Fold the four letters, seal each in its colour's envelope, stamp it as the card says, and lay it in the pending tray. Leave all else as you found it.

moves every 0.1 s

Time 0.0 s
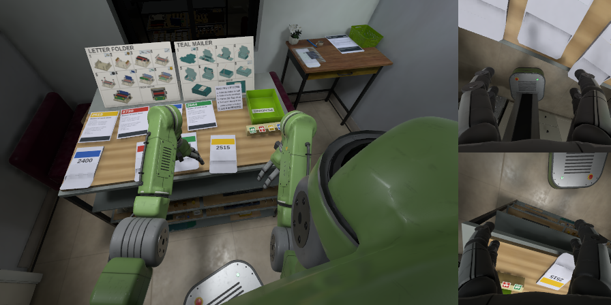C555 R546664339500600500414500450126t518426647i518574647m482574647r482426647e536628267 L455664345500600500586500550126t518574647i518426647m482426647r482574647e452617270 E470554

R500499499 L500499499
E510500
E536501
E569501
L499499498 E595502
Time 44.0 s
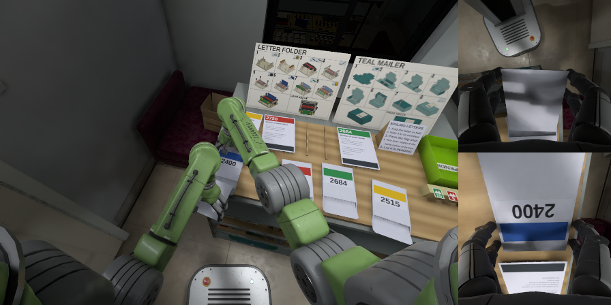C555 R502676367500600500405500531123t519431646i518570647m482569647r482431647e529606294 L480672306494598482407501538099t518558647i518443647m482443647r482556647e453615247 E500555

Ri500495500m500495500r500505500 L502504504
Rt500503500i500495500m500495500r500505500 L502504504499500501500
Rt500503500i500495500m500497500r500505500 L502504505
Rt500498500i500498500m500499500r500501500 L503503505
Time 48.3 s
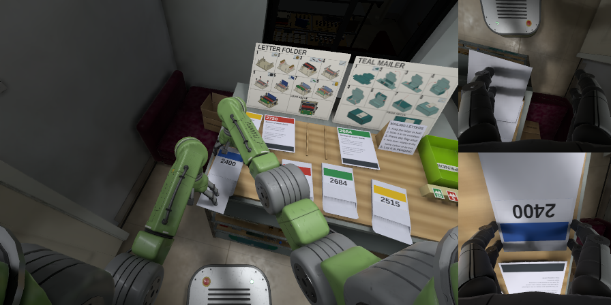C555 R502676367500600500405500531115t519434647i518565647m482565647r482434647e529606294 L469674318492599492400492503126t518574646i518426647m482423646r482574647e452617249 E500555

L501493501500499501500
L503494505500497501500m500504502
L506497510500496501500m500501500
L505502508m500499499
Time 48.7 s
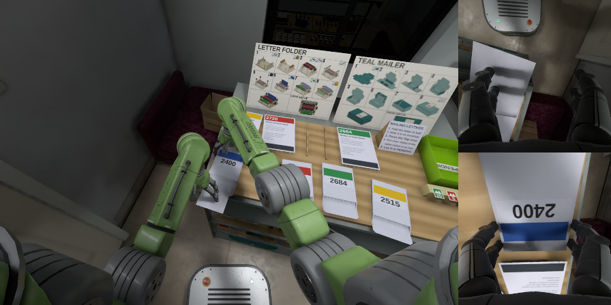C555 R502676367500600500405500531115t519434647i518565647m482565646r482434647e529606294 L470672320491599491400491500126t518574646i518426647m482428648r482574647e453616252 E500555

L502505504500498500500
L501505501
L501502500501498500500m500499500
L503501503500495501500
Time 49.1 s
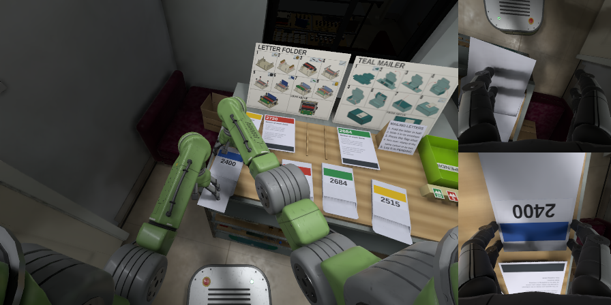C555 R502676367500600500405500531115t519434647i518565647m482565646r482434647e529606294 L471673321492599491400492498126t518574647i518426647m482425646r482574647e454616253 E500555

L505501506500492501500
L507501509500491500500m500502501
L507501509500491500500m500503501
L507501510500491501500
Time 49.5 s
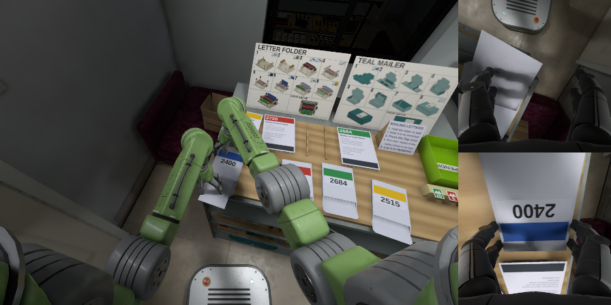C555 R502676367500600500405500531115t519434647i518565647m482565647r482434647e529606294 L474673325494599490402492484126t518574647i518426647m482424646r482574647e455615257 E500555

L507500509500492501500m500504502
L505501506
hold
L500501499
Lm500504501
